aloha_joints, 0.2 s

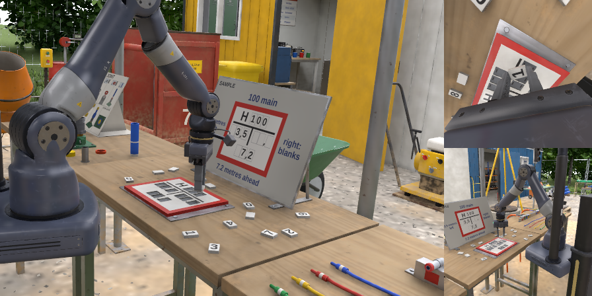R joints -21 41 94 -1 45 49, 464 151 63, 0 -1 -100, -47 -88 1, 35. Torso joints 516. Base. Camera 70 -1060 486, 34 91 -24, 94 -34 6
[-0.362, 0.714, 1.646, -0.015, 0.784, 0.861, 0.32, 0.516, 0.000, 0.000, 0.000]

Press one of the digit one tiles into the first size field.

[-0.457, 0.751, 1.574, 0.001, 0.816, 1.337, 0.00, 0.516, 0.000, 0.000, 0.000]
